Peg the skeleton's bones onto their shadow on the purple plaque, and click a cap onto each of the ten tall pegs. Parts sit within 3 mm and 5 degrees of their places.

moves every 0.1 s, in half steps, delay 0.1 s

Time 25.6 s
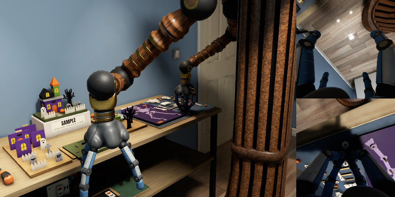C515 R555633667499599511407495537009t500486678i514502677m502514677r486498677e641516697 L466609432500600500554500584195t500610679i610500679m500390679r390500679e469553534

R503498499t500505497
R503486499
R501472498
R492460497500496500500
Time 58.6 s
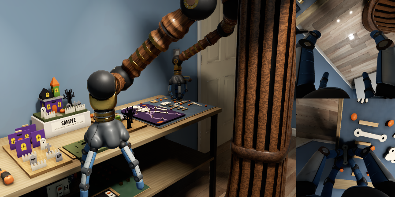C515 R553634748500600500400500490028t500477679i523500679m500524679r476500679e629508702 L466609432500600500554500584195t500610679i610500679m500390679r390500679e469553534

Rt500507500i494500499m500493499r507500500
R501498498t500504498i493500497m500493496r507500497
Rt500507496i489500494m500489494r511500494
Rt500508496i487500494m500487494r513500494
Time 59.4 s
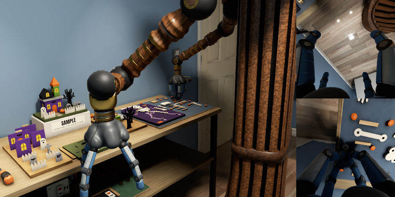C515 R553634748500600500400500490007t500486677i513502678m502513678r487497678e629508702 L466609432500600500554500584195t500610679i610500679m500390679r390500679e469553534

R499472496
R493458489500498500500
R486452478500496500500
R467454456500490500500
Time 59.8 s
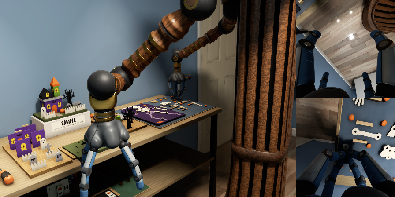C515 R550625745500600501401500488007t500486677i513502678m502513678r487497677e630502703 L466609432500600500554500584195t500610679i610500679m500390679r390500679e469553533

R447462435500482500500e476474508
R431476418498478499500e456480510
R425488412498478499500e446492509
R424494409500478500500e445502506
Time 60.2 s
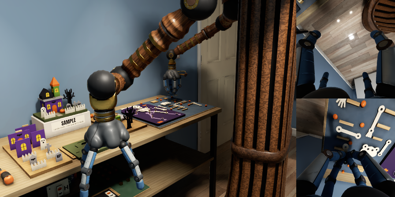C515 R537621730500600500403500474007t500486677i513502678m502513678r487497677e624497705 L466609432500600500554500584195t500610679i610500679m500390679r390500679e469553534

R426498408500478500500e441504505
R427498406498476499500e435508503
R426498408498476499500e434508500
R426500410499478502500e427514497
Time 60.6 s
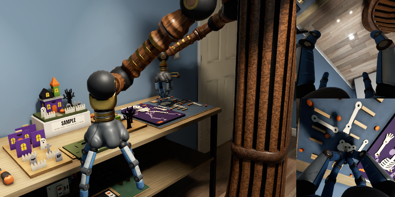C515 R520621711501600500410500457007t500486677i513502678m502513678r487497677e611498706 L466609432500600500554500584195t500610679i610500679m500390679r390500679e469553534

R427504413499478502500e425514495
R435504420499480502500e431516492
R446504432500482500500e438514491
R458504445500486500500e444512491
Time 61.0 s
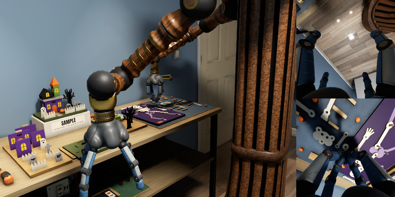C515 R506622694500600500417500444007t500486677i513502678m502513678r487497677e596500704 L466609432500600500554500584195t500610679i610500679m500390679r390500679e469553534

R467506456500490500500
R477506469499494502500
R486504480499496502500
R492502487500496500500
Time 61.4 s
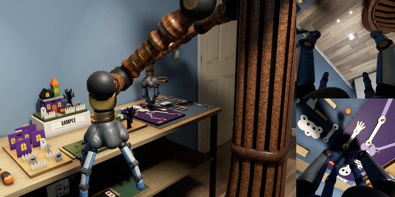C515 R500624686500600500420500439007t500486677i513502678m502513678r487497677e590502703 L466609432500600500554500584195t500610679i610500679m500390679r390500679e469553533

R496502492
hold
hold
hold
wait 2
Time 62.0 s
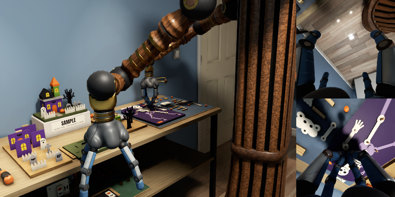C515 R499624686500600500421500439007t500486677i513502678m502513678r487497677e589503703 L466609432500600500554500584195t500610679i610500679m500390679r390500679e469553533

hold
hold
R502500501
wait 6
R503506499499496502500
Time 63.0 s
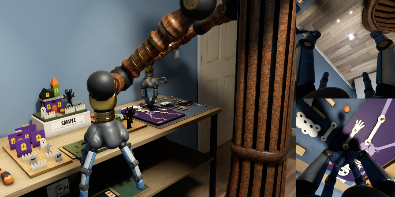C515 R499624686500600500421500439007t500486677i513502678m502513678r487497677e589503703 L466609432500600500554500584195t500610679i610500679m500390679r390500679e469553533

R502512501497494501500
R502516501498494499500
R501516498
R501514498500500500500
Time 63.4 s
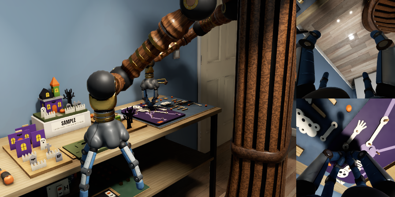C515 R499629686501600499423499436007t500486677i513502678m502513678r487497677e589506702 L466609432500600500554500584195t500610679i610500679m500390679r390500679e469553533

R501510498
hold
hold
hold
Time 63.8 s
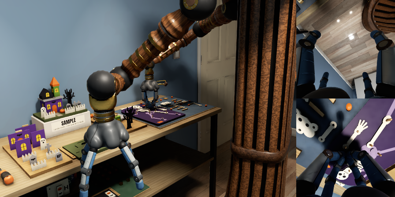C515 R499630686500600499423499436007t500486677i513502678m502513678r487497677e588507702 L466609432500600500554500584195t500610679i610500679m500390679r390500679e469553533

Rm498490494r509503495
Rt500502498i494498496m498494496r505503497
Rt500496500i502498499m498502499r497503500
Rt500492501i508498500m498508500r492503501
Rt500492502i509498502m498509502r491503502
Ri507499502m499507502
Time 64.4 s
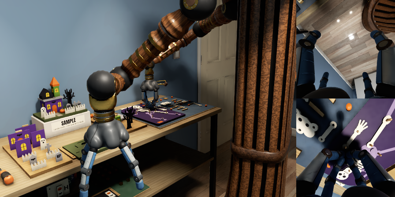C515 R499630686500600499423499436017t500481678i517500677m500517677r482499678e588507702 L466609432500600500554500584195t500610679i610500679m500390679r390500679e469553533

R501496498t500499501r497500501
R501484498i501500500m500501500
R506470502500498500500e501480504
R524464515500490500500e518466510
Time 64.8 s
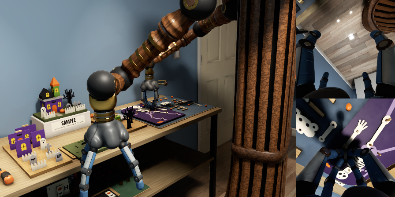C515 R499627686500600499423499436025t500478679i522500679m500522679r478500679e589504703 L466609432500600500554500584195t500610679i610500679m500390679r390500679e469553533

R547464529500480500500
R570474542500468500500
R586488551500462500500
R590496557500460500500e571476508
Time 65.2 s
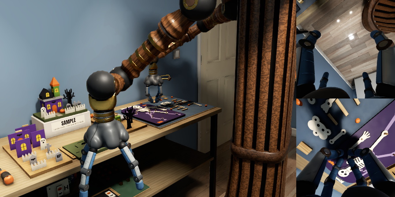C515 R513621695500600499439500420024t500478679i522500679m500522679r478500679e603497706 L466609432500600500554500584195t500610679i610500679m500390679r390500679e469553533

R589498555500458500500e568476505
R586500556502460501500e567476502
R586504551502462501500e559484500
R577506546500464500500e554486498
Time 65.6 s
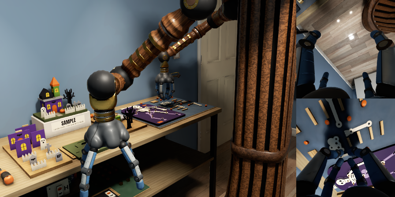C515 R532622707500600500466500406024t500478679i522500679m500522679r478500679e618492706 L466609432500600500554500584195t500610679i610500679m500390679r390500679e469553533

R564508540500470500500
R553510531501476498500
R541510523501482498500
R528508516502488501500
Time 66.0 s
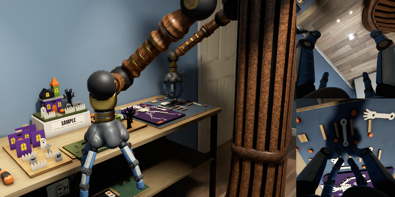C515 R543624714500600500484500401024t500478679i522500679m500522679r478500679e627491705 L466609432500600500554500584195t500610679i610500679m500390679r390500679e469553533

R518508509502492501500
R511506504
R506504502500498500500
hold
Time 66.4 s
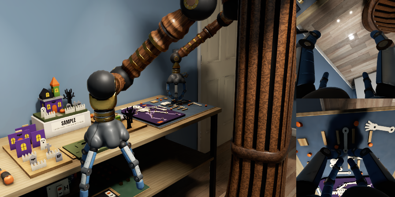C515 R547626717500600500489500401024t500478679i522500679m500522679r478500679e629492705 L466609432500600500554500584195t500610679i610500679m500390679r390500679e469553534

hold
R499498496
hold
hold
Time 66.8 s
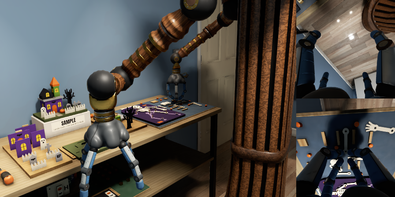C515 R547626717500600500489500401024t500478679i522500679m500522679r478500679e629492705 L466609432500600500554500584195t500610679i610500679m500390679r390500679e469553534

hold
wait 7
R501512496
R501526496
R501530498e483520500
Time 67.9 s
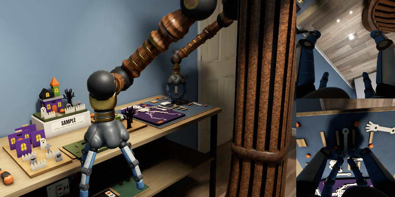C515 R547629716500600500490500401024t500478679i522500679m500522679r478500679e629494705 L466609432500600500554500584195t500610679i610500679m500390679r390500679e469553534

R500524500e483518500
R501516498e494524498
R501510496e501526496
Re503516497
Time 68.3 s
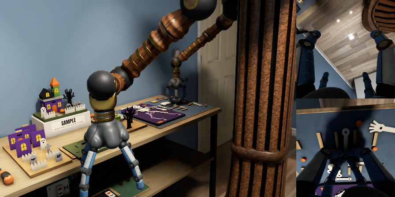C515 R547634717500600500489500401024t500478679i522500679m500522679r478500679e628498704 L466609432500600500554500584195t500610679i610500679m500390679r390500679e469553534

hold
hold
Rt500504500i497500500m500497500r503500500
Rt500506500i495500500m500492500r505500500
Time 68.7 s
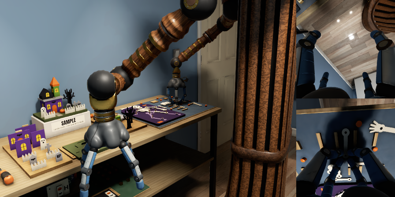C515 R547634717500600500489500401021t500480679i521500679m500521679r479500679e628499704 L466609432500600500554500584195t500610679i610500679m500390679r390500679e469553534

Rt500506500i495500500m500495500r506500500
Rt500506500i494500500m500494500r506500500
Ri494500500m500497500r506500500
Rt500503498i497500498m500497498r503500498
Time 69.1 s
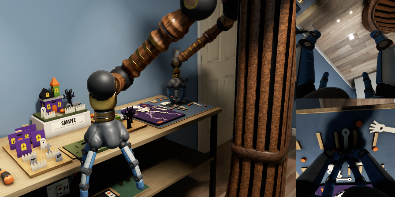C515 R547634717500600500489500401010t500486680i516500680m500516680r485500680e628498704 L466609432500600500554500584195t500610679i610500679m500390679r390500679e469553534

Rt500505496i494500495m500492495r506500495
Rt500505496i493500494r507500495
Rt500505497i492499495m500493496r506500496
Rt500506497i491498496m500492496r507500496
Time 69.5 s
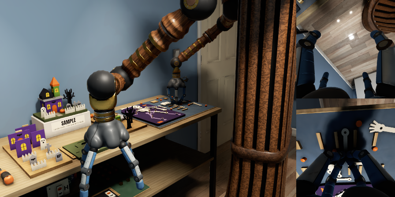C515 R547634717500600500489500401006t500487678i515502677m500513677r487499677e628499704 L466609432500600500554500584195t500610679i610500679m500390679r390500679e469553534

Ri492498496
Ri491498495m500491495r508501495
Rt500507496i490498495
R501498498t500504498i494498497m500495497r505501498
R501486498t500505497i493498496m500493496r506501497
R501472496t500504498i494498497m500495497r505501498
R496460488500496500500
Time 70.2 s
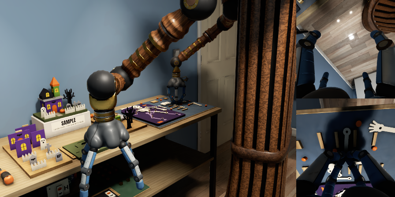C515 R547630716500600500490500401005t500487678i514502678m500512677r488500677e629497704 L466609432500600500554500584195t500610679i610500679m500390679r390500679e469553534

R488454474500490500500
R473458450500480500500m500496498r505500497
R459466424500472500500e463476508
R451476411501466498500e442484509
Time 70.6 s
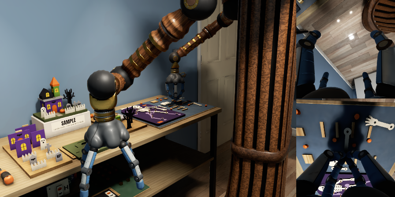C515 R541623707499600500503500400005t500487678i514502678m500512677r488500677e626491705 L466609432500600500554500584195t500610679i610500679m500390679r390500679e469553534

R447488403501462498500e436498507
R446494400500460500500e435506505
R448498401498462499500e429508503
R448498401498462499500e422510500
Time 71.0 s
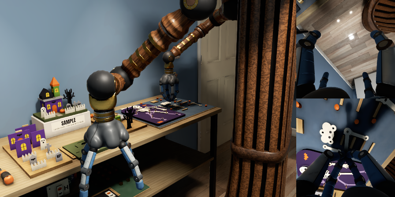C515 R529621686500600500532500405005t500487678i514502678m500512677r488500677e612491706 L466609432500600500554500584195t500610679i610500679m500390679r390500679e469553534

R448500401500462500500e418514497
R446500400499462502500e412512492
R445500402497462501500e411516488
R448500401498462499500e409520483
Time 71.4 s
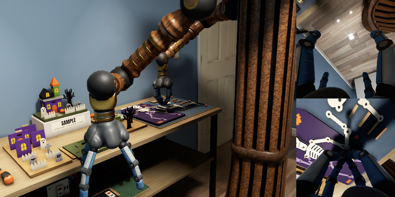C515 R517622664500600500558500419005t500487678i514502678m500512677r488500677e594493705 L466609432500600500554500584195t500610679i610500679m500390679r390500679e469553534

R449502404500462500500e409516481
R456504414500466500500e413518476
R460506427499470502500e428516477
R468504440499476502500
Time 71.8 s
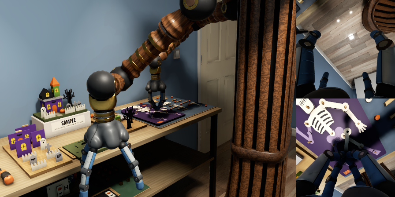C515 R507623646500600500577500437005t500487678i514502678m500512677r488500677e576496700 L465609432500600500554500584195t500610679i610500679m500390679r390500679e469553534

R478504454500482500500
R484504467500488500500
R489504477499492502500
R495504485499494502500
